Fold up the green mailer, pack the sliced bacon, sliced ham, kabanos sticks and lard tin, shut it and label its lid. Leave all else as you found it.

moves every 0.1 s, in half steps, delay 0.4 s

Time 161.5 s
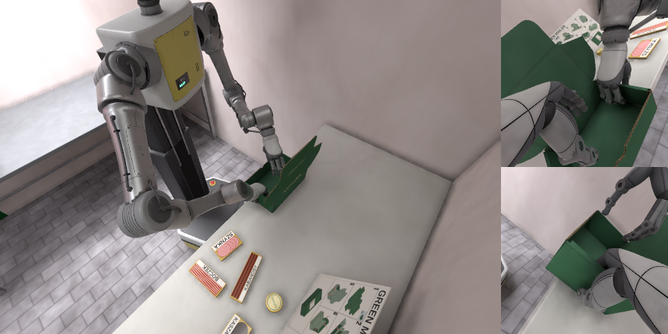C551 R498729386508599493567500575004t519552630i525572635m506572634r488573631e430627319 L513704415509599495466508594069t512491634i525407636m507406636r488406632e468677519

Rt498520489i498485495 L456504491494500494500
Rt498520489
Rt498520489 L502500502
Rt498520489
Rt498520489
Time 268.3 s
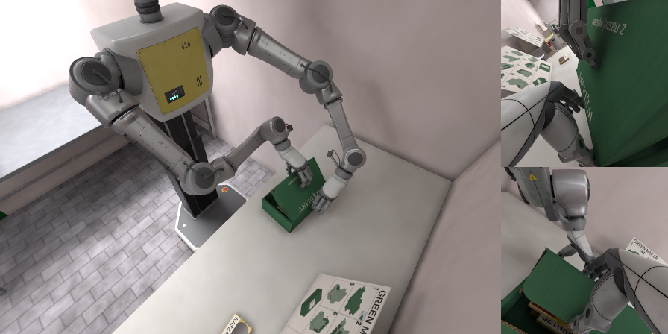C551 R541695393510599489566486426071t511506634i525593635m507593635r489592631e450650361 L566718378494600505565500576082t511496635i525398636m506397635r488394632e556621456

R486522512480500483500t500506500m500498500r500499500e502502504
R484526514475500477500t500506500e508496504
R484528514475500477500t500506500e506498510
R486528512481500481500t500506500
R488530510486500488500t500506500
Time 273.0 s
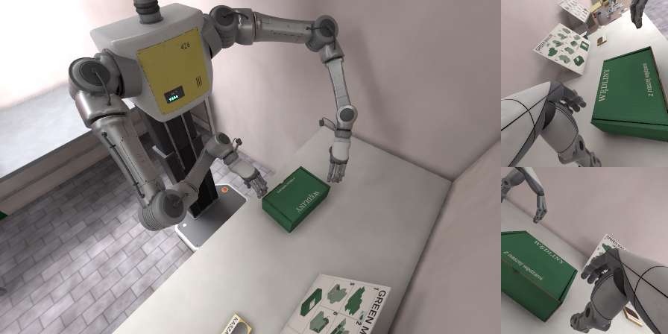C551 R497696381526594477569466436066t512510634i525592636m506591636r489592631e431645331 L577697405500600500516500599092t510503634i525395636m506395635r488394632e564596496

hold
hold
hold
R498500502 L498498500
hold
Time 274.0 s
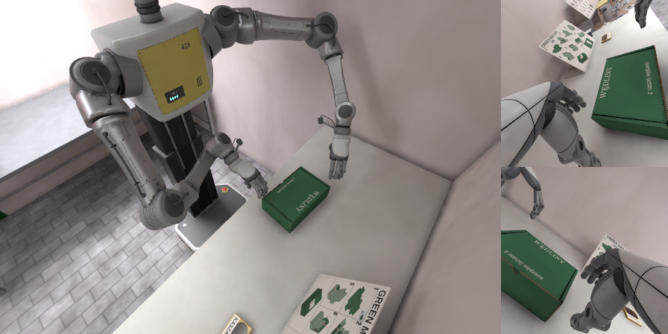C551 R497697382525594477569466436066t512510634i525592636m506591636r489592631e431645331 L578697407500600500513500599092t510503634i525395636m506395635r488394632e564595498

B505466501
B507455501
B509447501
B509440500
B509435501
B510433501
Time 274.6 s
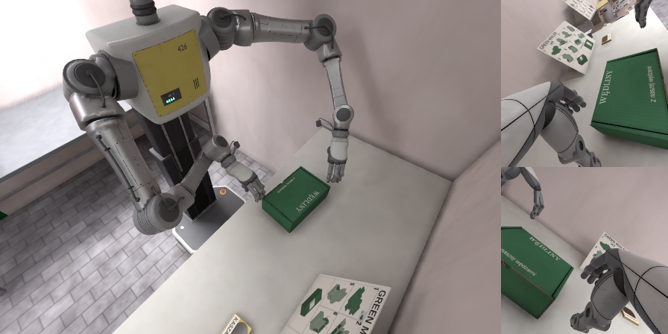C551 R493697376525594476569466436066t512510634i525592636m506591636r489592631e426645324 L574697401500600499513501599092t510503634i525395636m506395635r488394632e559595491

B511433501
B510434500
B509438501
B508444501
B507452501
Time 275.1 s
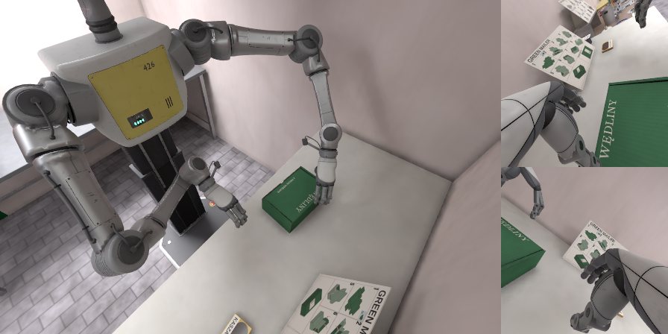C551 R475697349525594477569466437066t512510634i525592636m506591636r489592631e409645298 L556697375500600500513500599092t510503634i525395636m506395635r488394632e542595465

B506461500
B504472500
R500498504500500500500 B503485500
hold
R502498506
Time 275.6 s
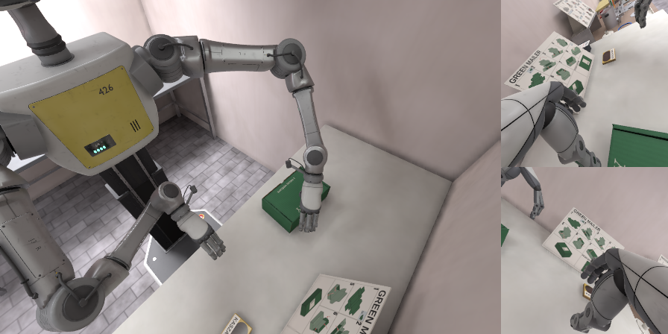C551 R458697323525594477569466437066t512510634i525592636m506591636r489592631e392645272 L538696349500600500512500599092t510503634i525395636m506395635r488394632e524595440

hold
hold
hold
hold
hold
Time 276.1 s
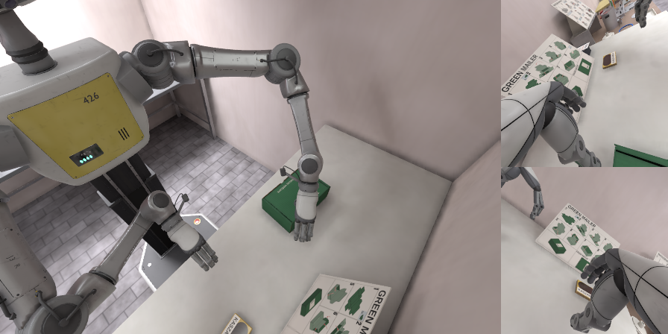C551 R454697316525594477569466437066t512510634i525592636m506591636r489592631e388645266 L534697343500600500512500599092t510503634i525395636m506395635r488394632e520595433

hold
hold
R501500460496500496500t501503500i500498500m500497500r500497500
R505500416492500490500t501507500i500495499m500493499r500493500e474464447
R507500392490500488500t502510500i500491499m500490499r500491500e468452437
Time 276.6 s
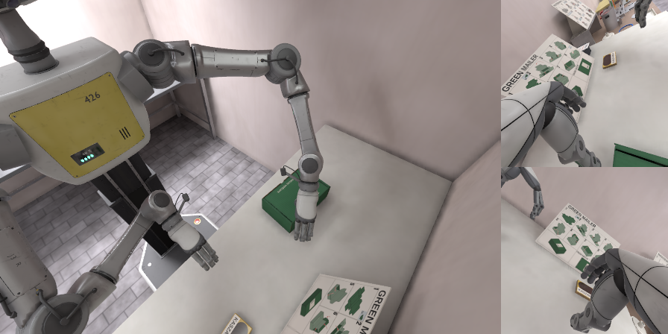C551 R454697316525594477569466437066t512510634i525592636m506591636r489592631e388645265 L534696342500600500512500599092t510503634i525395636m506395635r488394632e520595433

R507502392490500488500t502511500i500490500m500489500r500490500e468454445
R509500396488500488500t502510500i500489500m500489500r500489500e467456451
R507500398488500488500t501509500i500489500m500496500r500495500e467460457
R509500398488500488500t500502500i500496500m500496500r500495500e469460459
R507502398490500488500t500502500i500497500m500497500r500496500e471464465
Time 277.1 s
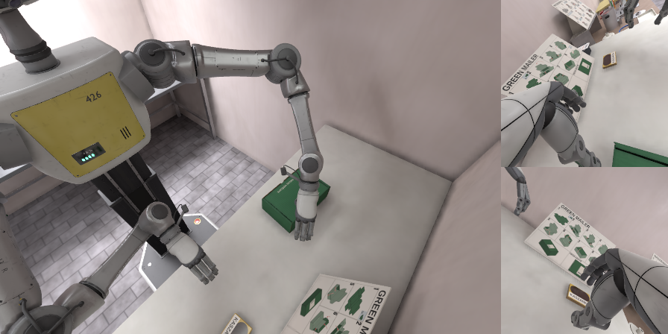C551 R456697303530591473568460438054t513516634i525587635m506585635r489586632e383640257 L535697343500600500512500599092t510503634i525395636m506395635r488394632e520595433

R507502396490500488500t500499500i499500500m500499500e473466469
R507500396490500488500t500505499i500497499m500499499e475468473
R509500396490500488500t500502500i500499500m500499500e479472479
R507502398488500490500m500499500e480478483
R507502398488500490500t500504499i500498500m500498500e484482488
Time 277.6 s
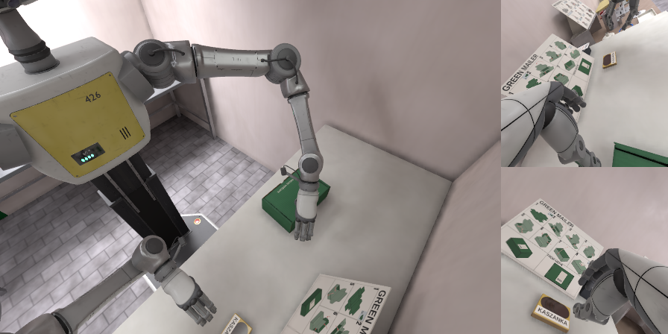C551 R459697275539585464563447443033t515526634i525575635m506574635r489575632e375629246 L535697343500600500512500599092t510503634i525395636m506395635r488394632e520595434

R507500398490500488500t500499500i500501500m500501500e488486490
R509500396490500488500t500504500i500499500m500499500e494488492
R509506398490500488500t500498501i500501501m500500501e500496498
R511524408490500490500t500501500i500499500m500499500e510514510
R510546422492500492500t500498500i500501500e519536523
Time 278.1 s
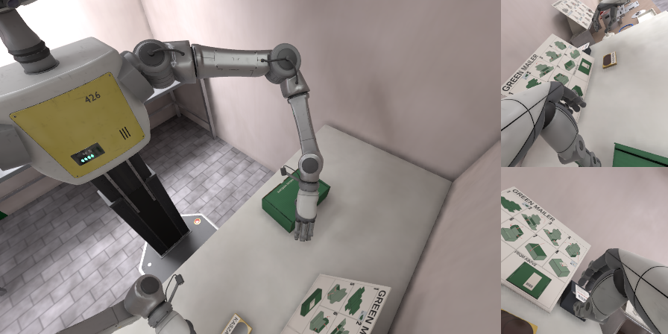C551 R462698248547577456557436449028t515529634i525572635m506573635r489573632e369623241 L534697343500600500512500599092t510503634i525395636m506395635r488394632e520595434

R510572450e529558537
R509584476498500498500m500501500e533568549
R504560496
Ri500499500
hold
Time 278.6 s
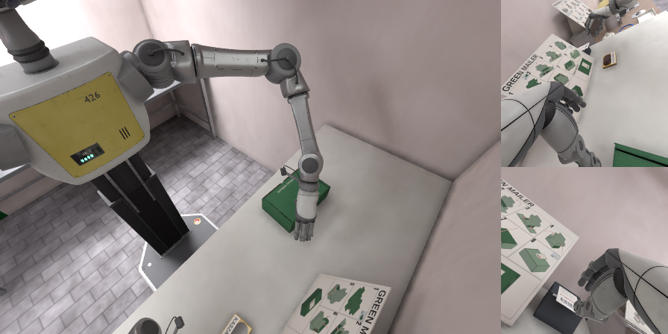C551 R466703223555568451550426455026t515530634i525572635m506572635r489573632e369624242 L534697343500600500512500599092t510503634i525395636m506395635r488394632e520595434

R496498502
hold
hold
R498500500
R498500500
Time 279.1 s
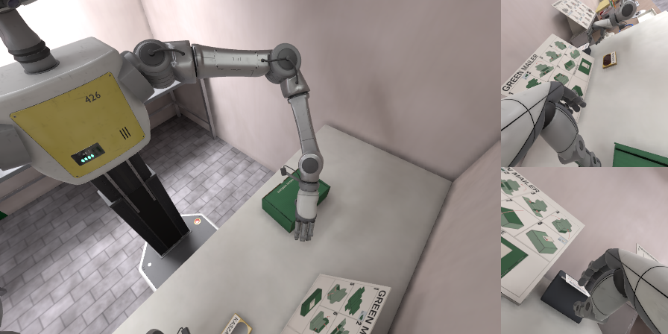C551 R467715219555567450550426456028t515529634i525573635m506573635r489573632e373633248 L535697343500600500512500599092t510503634i525395636m506395635r488394632e520595434

hold
hold
R508500490
R519502481
R523502477
R521500479
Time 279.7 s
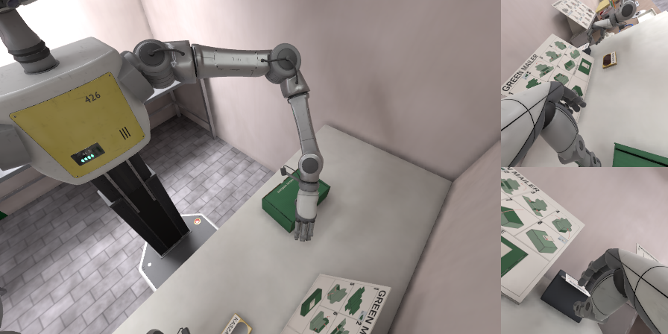C551 R467715219555567450550426455028t515529634i525572635m506573635r489573632e373633248 L534697343500600500512500599092t510503634i525395636m506395635r488394632e520595434

R519498481
R519496483
R516496484
R514496484
R508498490
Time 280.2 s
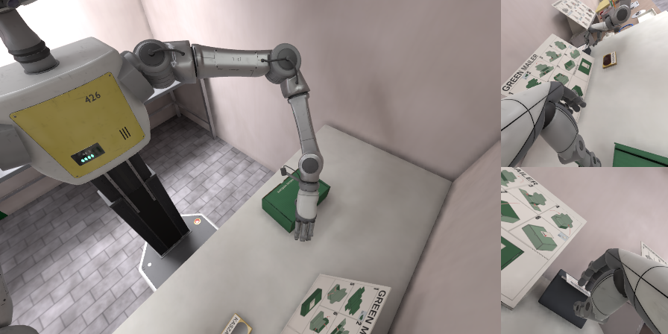C551 R472716214555567450550426455028t515529634i525572635m506573635r489573632e376634250 L535697343500600500512500599092t510503634i525395636m506395635r488394632e520595434

hold
R498496500
Rt500501500i500499500m500499500r500498500
Rt501504500i500496500m500495500r500495500
Ri500496500r500495500
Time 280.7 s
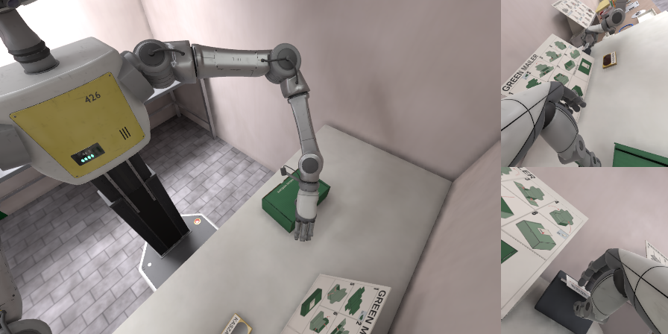C551 R476716210555567450550426455028t515529634i525572635m506573635r489573632e380636253 L535697343500600500512500599092t510503634i525395636m506395635r488394632e520595434

Rt501504500i500495500m500495500r500494500
Rt500503500i500495500m500495500r500494500
Rt500503500i500495500m500495500r500494500
Rt500503500i500495500m500495500r500494500
Rt500503500i500495500m500495500r500494500
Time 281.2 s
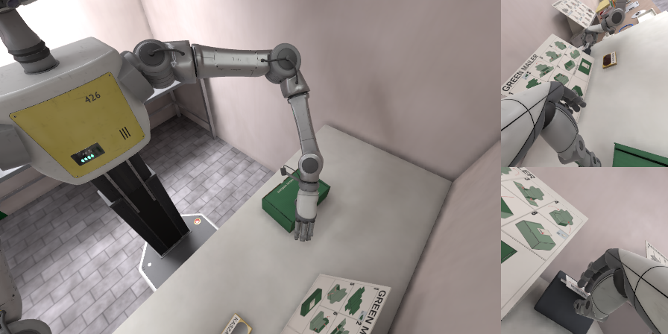C551 R476716210555567450550426455020t516532634i525569635m506569635r489568632e380636253 L534697343500600500512500599092t510503634i525395636m506395635r488394632e520595434

Rt500503500i500495500m500495500r500494500
Rt500503501i500495500m500500499
Rt501504500i500499499m500501499
Rt500502499i499498499m500498499
Rt500506497i499495498m500496499r500497499
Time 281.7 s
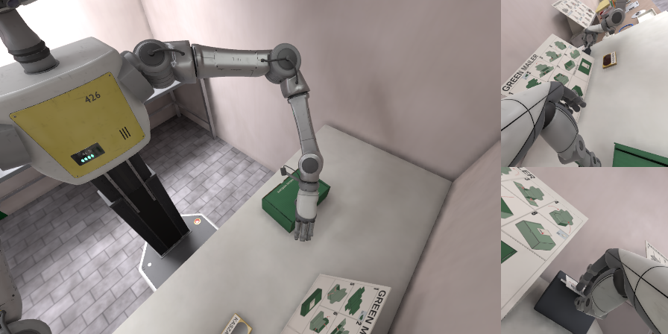C551 R476715210555567450550426455009t516537634i525561636m506562636r489559632e380635253 L534697343500600500512500599092t510503634i525395636m506395635r488394632e520595434

Rt500506498
Rt500506498
R498502502t500507498
Rt500508497m500496499
Rt500509497i499495498r500497499
R498502500t500510497i499494498
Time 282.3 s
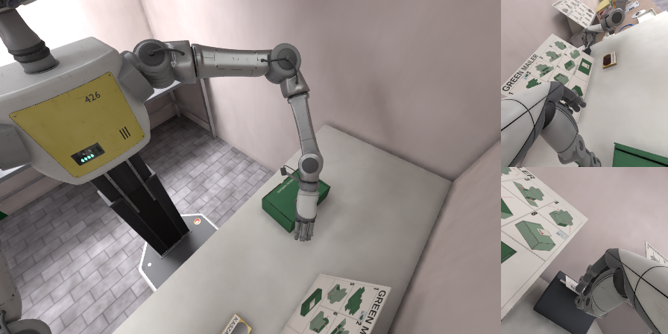C551 R476715210555567450550425456006t517538634i525559635m506561635r489556632e380635253 L534697343500600500512500599092t510503634i525395636m506395635r488394632e520595434

Rt500509498r500496498
Rt500509497i499495498
Rt500509497
Rt500509497r500497499
Rt500509497
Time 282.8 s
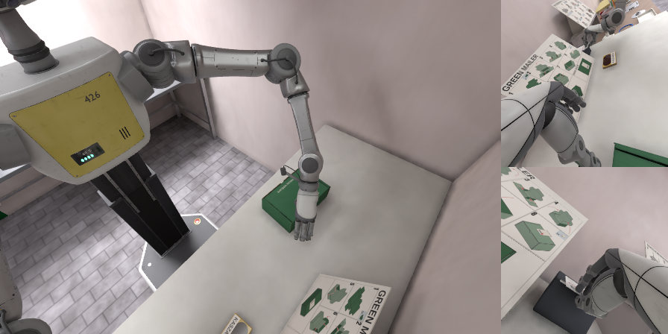C551 R476715210555566450550425456004t517539633i525558635m507560635r489556632e380636253 L534696343500600500512500599092t510503634i525395636m506395635r488394632e520595434

Rt500509498
Rt500509498i499496499
Rt500510497m500496498
Rt500510497
R494496504t500510497
R490488508t500509497e498486488
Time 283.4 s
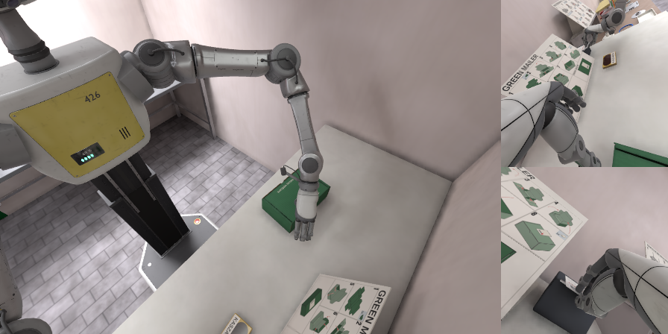C551 R476715210555566450550425456004t517538634i525558635m507560635r489556632e380636253 L534697343500600500512500599092t510503634i525395636m506395635r488394632e520595434

R486482512t499507498i499495498r500496498
R484474516t499506498i499493498m499496499r500495498
R482454515t499506498r500496498
R488438510t499506498r500498499
R492434506t498506498m500498500r500501500e487452468
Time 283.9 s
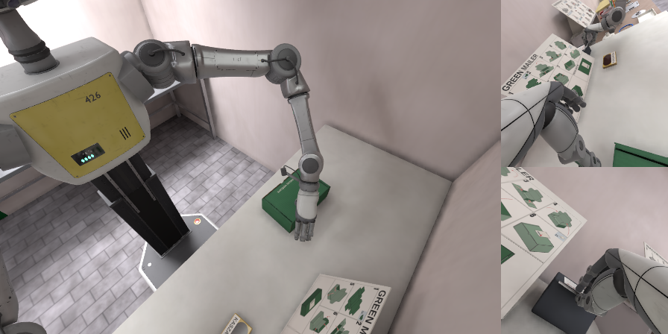C551 R476714211555566450550425456000t517542633i525558635m507558634r489556632e380634251 L535697343500600500512500599092t510503634i525395636m506395635r488394632e520595434

R494436504t498507498i500497499e489452472
R494434504t498507498e487454474
R494436504t498507498m500497499e485456476
R494458504t498507498i499496499
Rt498507498
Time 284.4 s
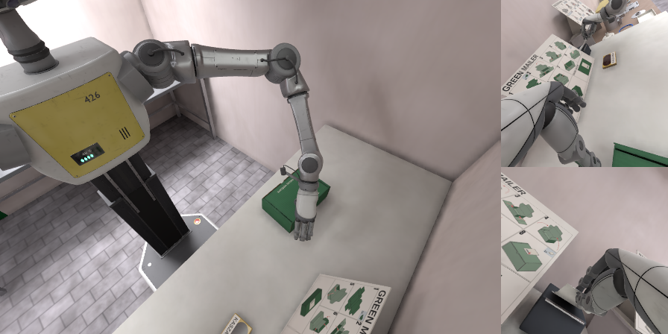C551 R473701214555567450550426455000t517542633i524555635m506556634r488552630e374624243 L534696343500600500512500599092t510503634i525395636m506395635r488394632e520595434

Rt498507497m500496498
Rt498508497i499495498
R494496506t498508497
R471480531t497508498
R446462562t497508498i499496499e464480485
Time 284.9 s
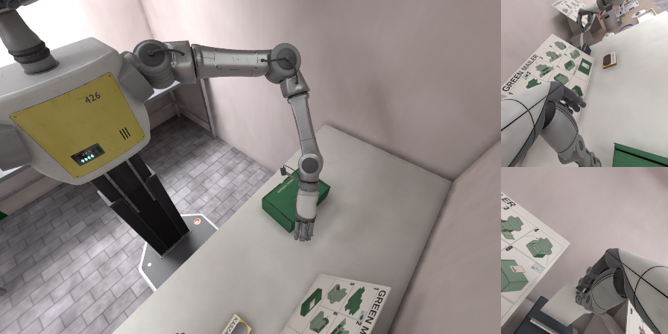C551 R472690214555567450550426455000t517542633i525555635m506556635r488553630e371615238 L534696343500600500512500599092t510503634i525395636m506395635r488394632e520595434

R441460586t497508498e464484487
R449468599t497508497e480498495
R459480605t497509497i499495498m500496498e492516504
R467484599t497509497e500522508
R480490565t497509497
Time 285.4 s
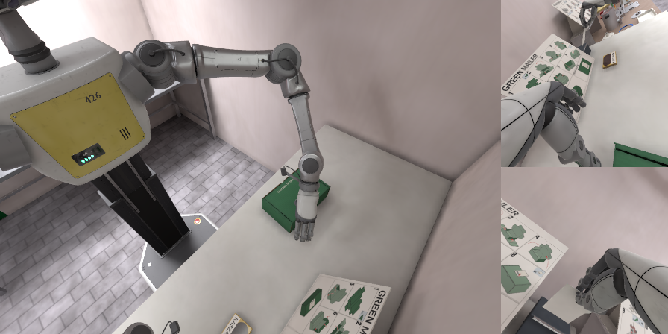C551 R466686223555567450550426455000t517542634i525555636m506555634r488553630e366613236 L535697343500600500512500599092t510503634i525395636m506395635r488394632e520595434

Rt497509497
Rt496508497
Rt496508497m500495498
Rt496508497
R498498502t496509497 B498506500
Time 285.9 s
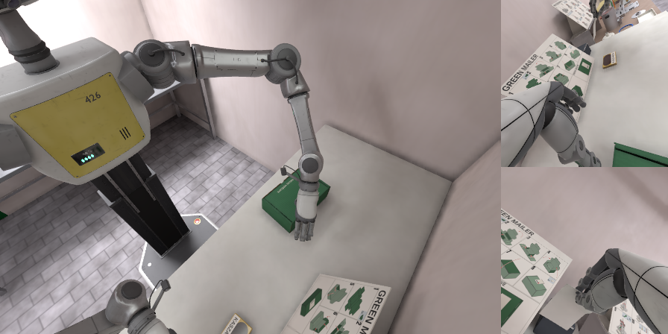C551 R457681244555567450550426455000t517542634i525555635m507555634r488553630e363615236 L535697343500600500512500599092t510503634i525395636m506395635r488394632e520595434

Rt496509497m499496498 B494516500
Rt496509497 B490529501
Rt496509497i499496499 B486540502
Rt496509497 B483549502
Rt496509497 B480556502
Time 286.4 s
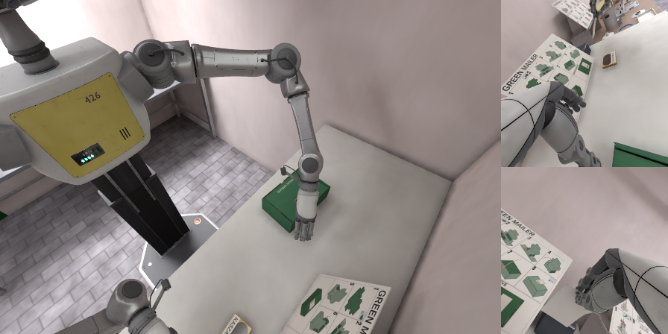C551 R458682245555567450550426455000t517542634i525555635m507555634r488553630e363615237 L535696343500600500512500599092t510503634i525395636m506395635r488394632e520595434

Rt496509497i499496498 B479560502
Rt496509497m500496498 B478563502
Rt496509497 B478563503
Rt496509497 B479561503
Rt496509497 B481556502
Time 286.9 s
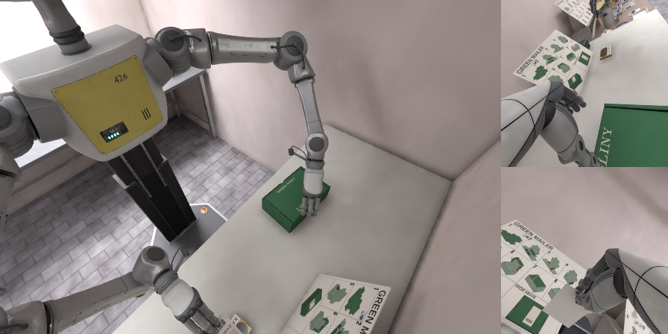C551 R469681270556567451550426456000t517542634i525555636m506554634r488553630e373615258 L545697369500600500512500599092t510503634i525395636m506395635r488394632e529595456

Rt496509497 B483550502
Rt496509497 B485541502
Rt496509497m499495498 B489530501
Rt496509497 B494518501
Rt496509497
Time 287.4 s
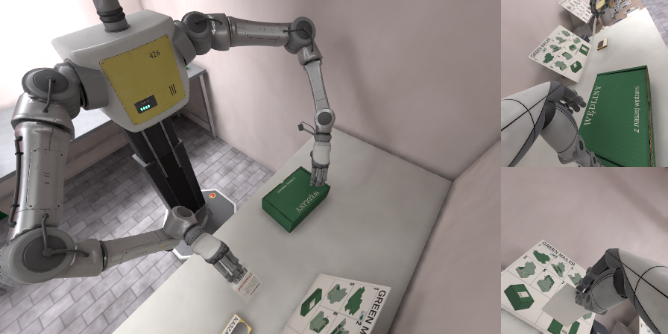C551 R483681301556567451551426456000t517542634i525555635m507554634r488553630e387615289 L558697401500600500511501599092t510503634i525395636m506395635r488394632e541595488

Rt496509497
Rt496509497
R498498502t496509497
Rt496509497
Rt496509497
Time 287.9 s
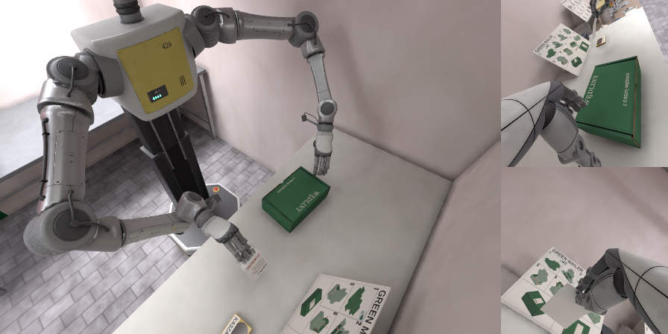C551 R488681312556567451551426456000t517542634i525555635m506554634r488553630e393615302 L563697412500600500510500599092t510503634i525395636m506395635r488394632e547595502

Rt496509497 L498498502
Rt496509497
Rt496509497
Rt496509497
Rt496509497
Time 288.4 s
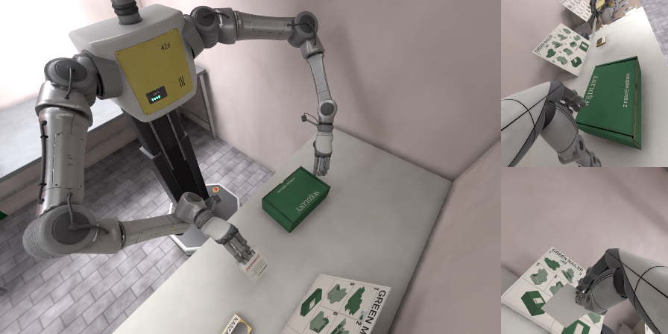C551 R488681312556567451551426456000t517542634i525555635m506554634r488553630e393615302 L563697412500600500510500599092t510503634i525395636m506395635r488394632e546595503

Rt496509497 Lt501493501i501495499m500498500
Rt496509497 Lt505465503i502480492m500486500r500494499
Rt496509497 Lt512432495i503466483m499467495r498482496
Rt496509497 Lt517411474i503461475m499456487r495465486
Rt496509497 Lt516424463i502474481m498457477r494461479
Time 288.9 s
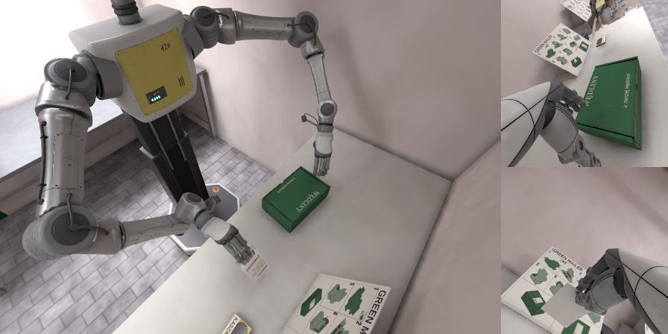C551 R487681312556567451551426456000t517542634i525555635m506554634r488553630e393615302 L562697412500600500511500599092t510503634i525395636m506395635r488394632e546595502

Rt496509497 Lt510456470i501487489m499478485r495471480
Rt496509497 Li500493493m499489490
Rt496509497 Li500496495m500495494r499494494
R498498502t496509497 Li500497496
R513496526t496509497 L506508502498510500500i500499498
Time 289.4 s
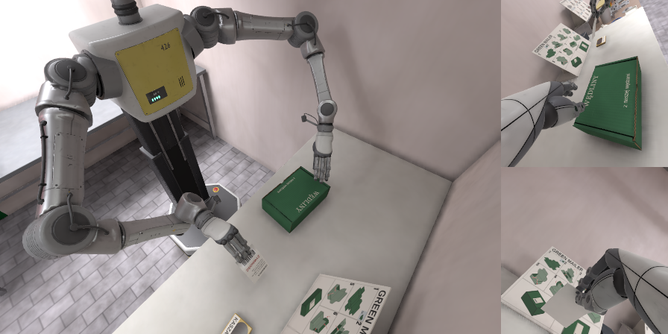C551 R488682312556567451551426456000t517542634i525555635m506554634r488553630e393615302 L563697412500600500511500599043t528405611i529350610m505342618r483353615e546595502

R534494561500502500500t496509497e547530523 L518520507494526502500i500500499m500499499
R550494584500504500500t496509497e567540534 L526532509492536504500i500501501
R555492590500504500500t496509497e573542542 L532534511492538504500
R553492590500504500500t496509497e571542546 L530532509492538502500
R549492588500504500500t496509497e570540552 L528530507492536502500
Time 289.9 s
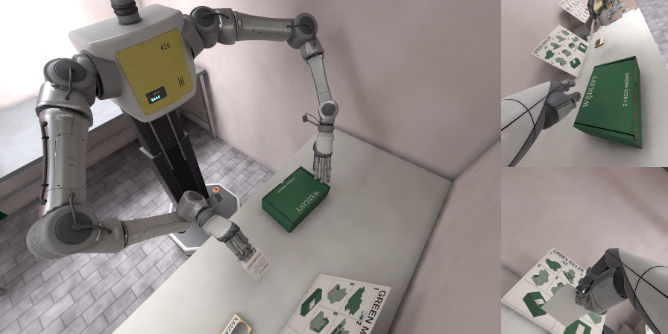C551 R489681315556567451551426456000t517542634i525555635m506554634r488553630e394616303 L563698412500600499516501599040t530395601i529345604m505335610r481344605e546596502

R547492587500504500500t496509497e570538556 L526532507494536502500
R547492587500504500500t496509497e570534560 L526532507494536502500
R549492588500504498500t496509497e570532564 L518520503496526502500
R551492588t496509497e568528570 L506506500498512500500
R551492588500504500500t496509497e564526574
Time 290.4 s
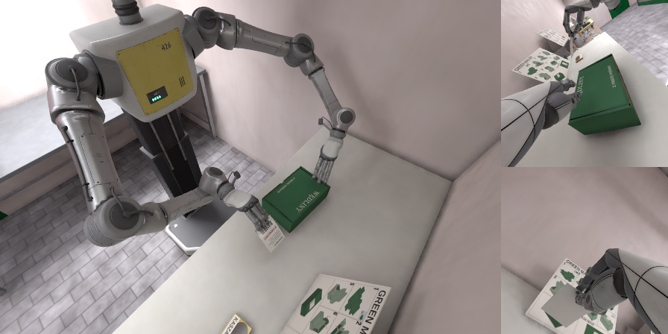C551 R504680338554567449549426454000t517542634i525555635m506554634r488553630e411627313 L572707414495600492548510587039t530395601i529345605m505334610r481344606e544612496

R549490590500504500500t496509497e562522578
R547492589500504500500t496509497e560520580
R549490588t496509497e558514584
R551494586500502500500t496509497e553512588
R552498584500504500500t496509497e549508592
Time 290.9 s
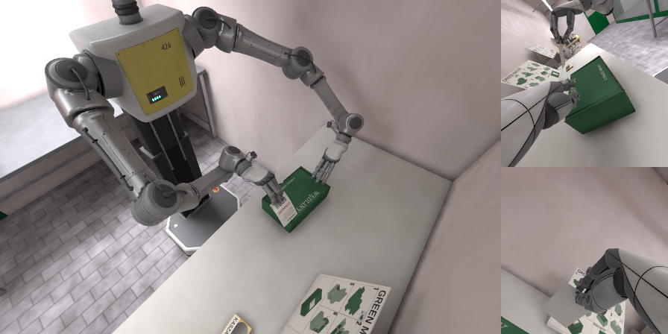C551 R518678361552567447547426452000t517542634i525555635m506554634r488553630e429635331 L575711414492599489561513578039t530395601i529345605m505334610r481344606e542620485

R546522559t496509497e530520583
R539554525t496509497e502536568
R522554501t496509497e489532542
R506526496502498498500t496509497
Rt496509497
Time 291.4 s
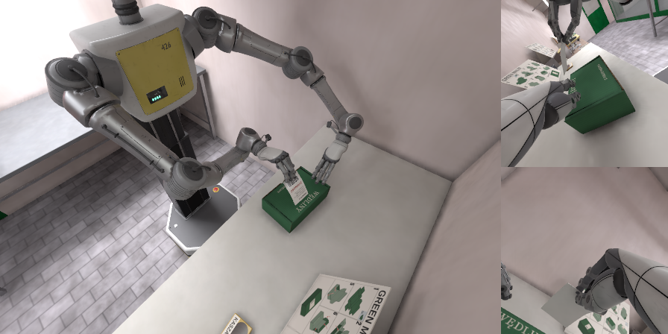C551 R532678383550567445545426451000t517542634i525555635m506554634r488553630e444639353 L575711414492599490561513579039t530395601i529345605m505334610r481344606e542620485

R496500498t496509497
Rt496509497m500496498 L498498502
Rt496509497
R498502498t496509497 L494498498
R498516494t496509497 L486502492
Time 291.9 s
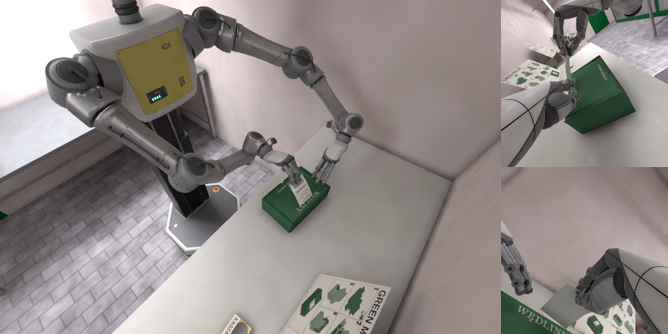C551 R537686384550567445545426450000t517542634i525555635m506554634r489553630e443644363 L575711414492599490561513579039t530395601i529345605m505334610r481344606e542620485

R498530494t496509497 L478506485
R492536500t496509497 L474510483
R486534510t496509497e485524524 L478508485
R482530515t496509497e481530527
R479530517t496509497 L492498498
